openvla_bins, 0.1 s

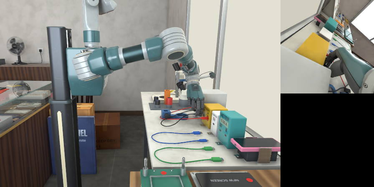R 279 93 964, 4 97 22, -5 22 -97, 5, tips 15 35 124, 23 55 126, 6 54 125, -10 43 56, -22 42 51. Base. Camera 358, 1 -97 -22

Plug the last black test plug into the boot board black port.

128 128 128 128 128 128 0 128 128 128 128 128 128 128 128 128 128 128 128 128 128 128 128 128 128
